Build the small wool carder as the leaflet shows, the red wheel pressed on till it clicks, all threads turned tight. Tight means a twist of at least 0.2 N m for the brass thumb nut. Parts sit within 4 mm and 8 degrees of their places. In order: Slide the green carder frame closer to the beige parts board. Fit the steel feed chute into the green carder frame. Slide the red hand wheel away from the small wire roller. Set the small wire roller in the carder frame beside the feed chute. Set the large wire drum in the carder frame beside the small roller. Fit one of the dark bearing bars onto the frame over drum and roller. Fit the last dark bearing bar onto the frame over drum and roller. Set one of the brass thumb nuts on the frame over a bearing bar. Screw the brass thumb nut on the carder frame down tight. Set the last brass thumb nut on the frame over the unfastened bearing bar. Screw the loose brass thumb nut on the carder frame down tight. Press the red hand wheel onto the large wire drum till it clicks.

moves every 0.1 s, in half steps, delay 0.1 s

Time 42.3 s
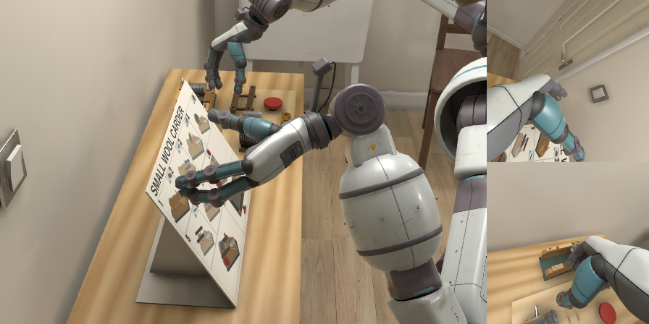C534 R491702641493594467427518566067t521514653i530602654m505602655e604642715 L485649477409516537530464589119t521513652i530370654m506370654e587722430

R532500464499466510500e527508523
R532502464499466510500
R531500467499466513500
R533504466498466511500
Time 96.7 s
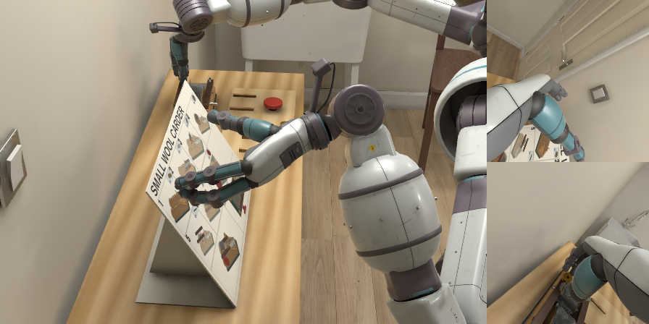C534 R459709672499600500474500596025t522537652i534582654m509582653e574648684 L484650477409516537529464589119t521513652i530370654m506370654e587722430

R507496507498392501500t501515496i499492498m500493498e577500600
R507496507499396503500t498489503i501506502m501506503e572512589
R504498507499404503500t496487503i501507502m501508503e562514571
R504498507498412501500t497498501i500501501m500501501e549506551
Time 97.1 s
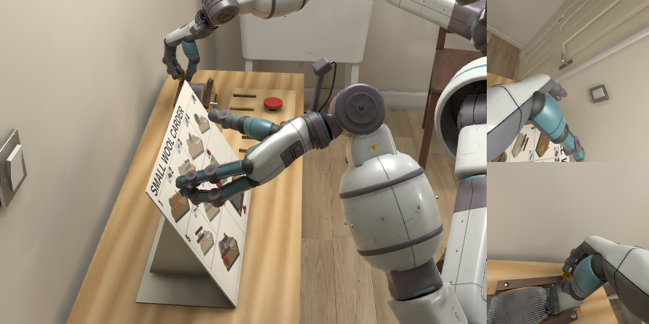C534 R460709672500600501414499552021t523539652i534581654m509580654e588648702 L485649477409516537530464589119t521513652i530370654m506370654e587722430

R502498503497420502500t501521494i499490497m499489496e531510535
R499500503497426502500t504537487i498482495m499482493
R499500503497434502500t504533486i498481494m499484493
R501500502497458502500t504529488i497481494
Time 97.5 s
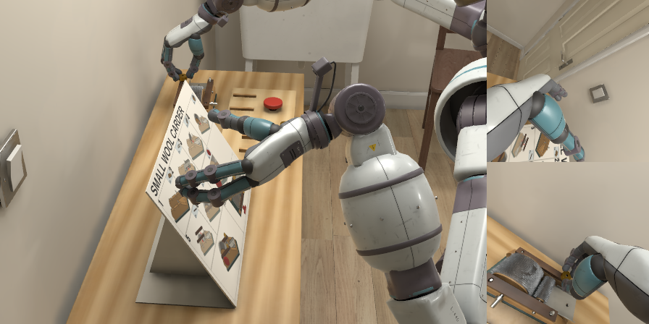C534 R460709674499600501400499497013t522544651i534581654m509575652e595651710 L485649477409516537530464589119t521513652i530370654m506370654e587722430

Ri497480494m499488496e502506503
R501500497m500492498
Rt504526490m500494499
Rt504521492i497484495m501496499
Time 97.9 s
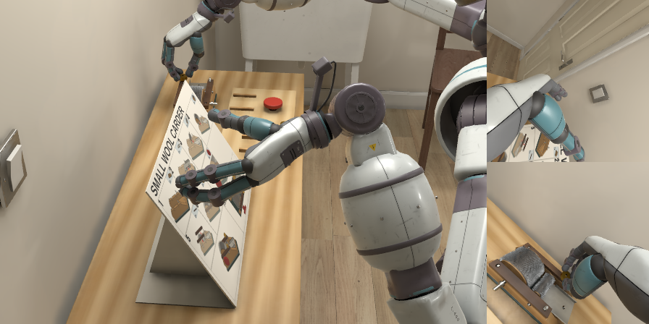C534 R460708674498600500401498484009t521546651i535581655m508571651e596655711 L485649477409516537530464589119t521513652i530370654m506370654e587722430

R501502497499504498500t504517494i497486496m500498499
R499502496499528498500t504512496i497488496m501500500
R501502494500556500500t503509498i497490497m500501501e494492494
R500502493500570500500t503506498i497491497m501502501
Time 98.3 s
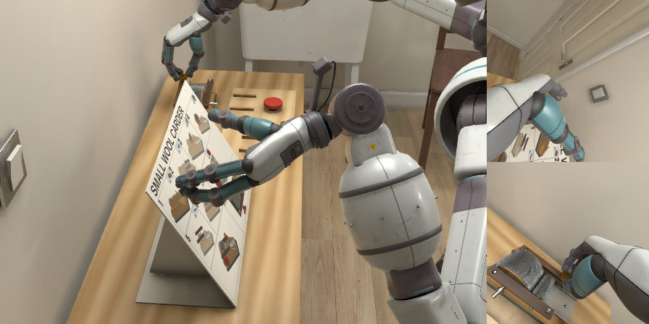C534 R461708674499600500400499498011t521546651i535581655m508572652e596653711 L485649477409516537530464589119t521513652i530370654m506370654e587722430

R498504494500578500500
R497502495500584500500m501502501
R497502495500590500500t504510497i498490497m500501501e450474444
R494502494502600499500t505514496i498488497m500499500
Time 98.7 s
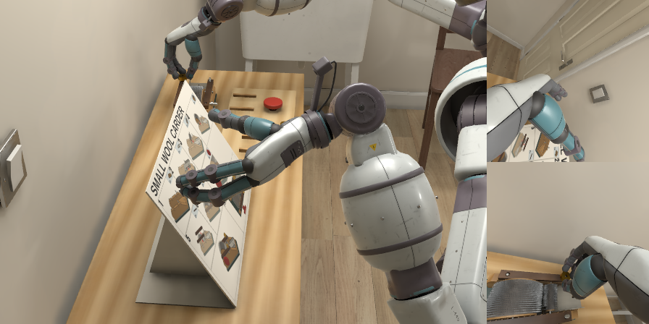C534 R461708673499600499415500553012t520544651i534580654m509572652e592650706 L485649477409516537530464589119t521513652i530370654m506370654e587722430

R492502496503606501500t505516495e425488406
R492502498503610501500t506518495i498488497m500498500e419496390
R493502497504590499500t504510497i499494498m500499500
R494502499504548499500t502501500i500501500m500499500
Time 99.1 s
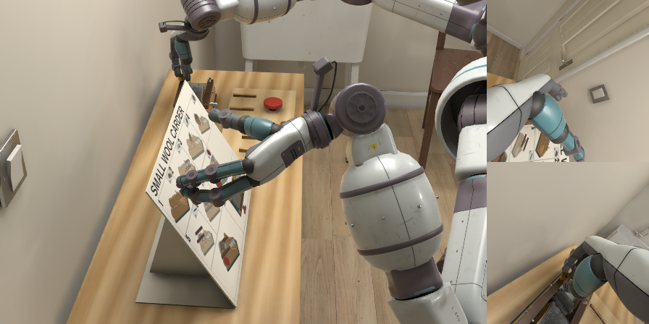C534 R460708672499600498475501597011t517544652i534578654m508573653e578647689 L485649477408516537529464589119t521514652i530370654m506370654e587722430

R497504502t503499500i500502500m500499499
Rt504499500m500500499
R497504502t504499500i500502500
R496506501i500502500m500502500
